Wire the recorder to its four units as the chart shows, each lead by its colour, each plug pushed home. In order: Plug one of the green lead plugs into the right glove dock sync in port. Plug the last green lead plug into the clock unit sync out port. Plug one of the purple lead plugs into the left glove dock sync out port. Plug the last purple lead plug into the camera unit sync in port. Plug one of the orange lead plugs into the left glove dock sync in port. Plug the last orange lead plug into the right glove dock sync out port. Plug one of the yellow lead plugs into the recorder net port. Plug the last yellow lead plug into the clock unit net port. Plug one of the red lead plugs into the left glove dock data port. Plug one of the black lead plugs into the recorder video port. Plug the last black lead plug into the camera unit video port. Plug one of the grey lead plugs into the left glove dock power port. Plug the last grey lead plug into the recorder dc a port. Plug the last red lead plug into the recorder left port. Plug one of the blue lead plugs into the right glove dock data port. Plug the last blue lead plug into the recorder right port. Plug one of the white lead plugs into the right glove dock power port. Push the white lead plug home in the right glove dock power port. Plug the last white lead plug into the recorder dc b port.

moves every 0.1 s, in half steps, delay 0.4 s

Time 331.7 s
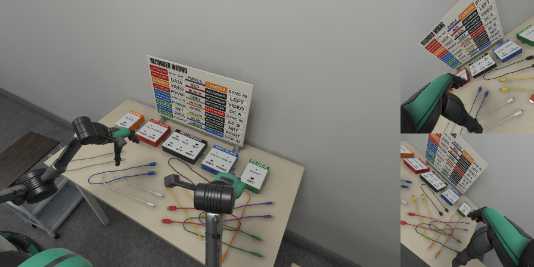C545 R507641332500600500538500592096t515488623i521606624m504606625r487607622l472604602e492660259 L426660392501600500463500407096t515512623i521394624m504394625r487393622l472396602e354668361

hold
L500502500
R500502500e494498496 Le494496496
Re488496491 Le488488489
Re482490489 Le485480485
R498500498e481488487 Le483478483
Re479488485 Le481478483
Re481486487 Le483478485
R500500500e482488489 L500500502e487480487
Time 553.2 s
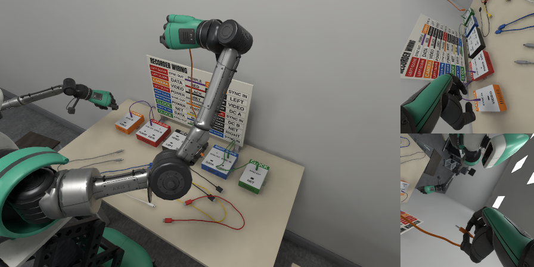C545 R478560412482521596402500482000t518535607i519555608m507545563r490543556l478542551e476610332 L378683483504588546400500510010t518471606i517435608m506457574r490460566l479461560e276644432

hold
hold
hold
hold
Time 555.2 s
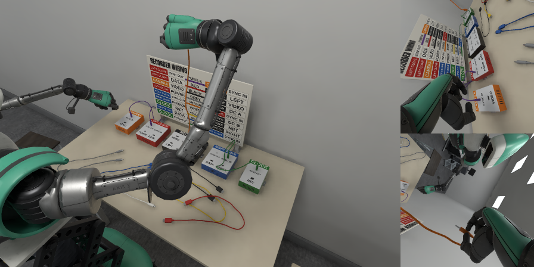C545 R478560412482521596402500482000t518536606i519555608m507545563r490543556l478542551e476610332 L378683483504588546400500510010t518471606i517435608m506457574r490460566l479461560e276644432

R484518497478498497500t500505498i501495497e500484502
R482518497480498497500
R466522493480500497500
R448538488478500495500
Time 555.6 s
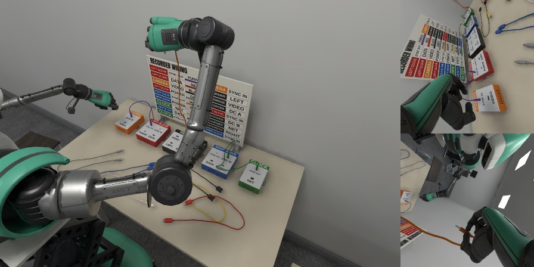C545 R467564410484534593402500482000t518536606i519555608m507545563r490543556l478542551e477611329 L378683483504588546400500510010t518471606i517435608m506457574r490460566l479461560e276644432

R444558488478500495500
R456570490484498497500
R474572493492498500500t500506497i501494496
R490572496t500507497i501493496e500530448
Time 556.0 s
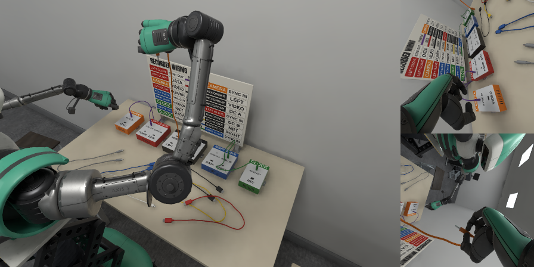C545 R461569409484549586402500482000t518536606i519555608m507545563r490543556l478542551e477610328 L378684483504588546400500510010t518471606i517435608m506457574r490460566l479461560e276644432

R496572498t500506497i501494496e498524444
R498572498t500507497i501493496
R500574498t500506497i500494496
R500570498t500504498i500495497
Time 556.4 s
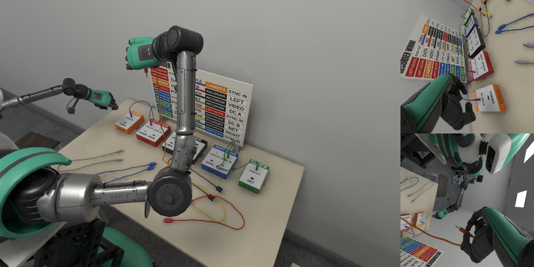C545 R453582407485557581402500482000t518536606i519555608m507545563r490543556l478542551e477615323 L377683483505588546400500510010t518471606i517435608m506457574r490460566l479461560e276644432

R498574504
R493586528e497514482
R488596556500502500500
R483600577500504500500
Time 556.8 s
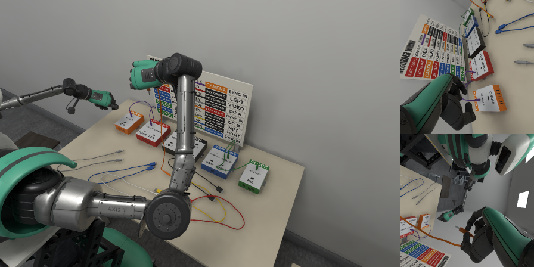C545 R453599407485557581402500482000t518536606i519555608m507545563r490543556l478542551e476620309 L378684483505588546400500510010t518471606i517435608m506457574r490460566l479461560e276643432

R478594587504508500500t500506497i501494496
R476590591506512500500t500507497i501493496
R476586591508514500500t500508496i501492495
R476586591508518500500t501509495i502491494e488542548
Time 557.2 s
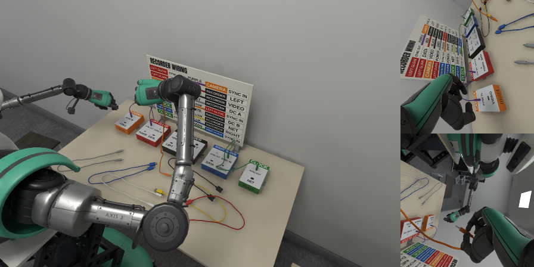C545 R451617414486557581402500482000t518536606i519555608m507545563r490543556l478542551e476625310 L378683483504588546400500510010t518471606i517435608m506457574r490460566l479461560e276644432

R478588591510520500500t501510495i502490494e484540543 L504500502504502500500
R478592589510522500500t501511494e480544539 L520502511524506497500
R480598585512524501500e476548539 L537506522546512494500
R478600581514528499500 L549508526558516493500
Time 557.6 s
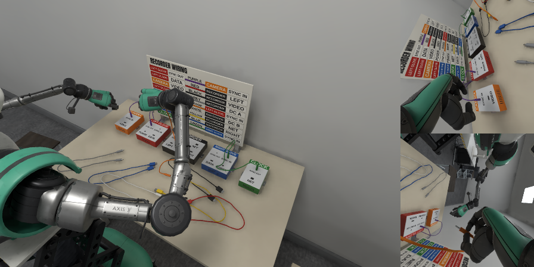C545 R448635433491554584401500490000t518536606i519555608m507545563r490543556l478542551e474635321 L378683483504588547400500510010t518471606i517435608m506457574r490460566l479461560e276644432

R481602579514530499500 L551506528560516491500
R478600581514532497500 L551508528561516489500
R478598585516534497500 L549512530561518487500
R478594589518536495500 L549516530561518485500
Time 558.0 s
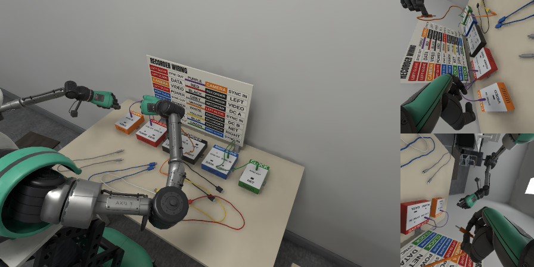C545 R444655451505548587400500505000t518536606i519555608m507545563r490543556l478542551e470644329 L383684487510577563401500515010t518471606i517435608m506457574r490460566l479461560e278647431

R478590593518536495500 L549524530559516483500
R478578587516534493500 L545542526555516484500
R481566575514530495500 L535556522547514486500
R488540546508520496500 L520544509528508491500
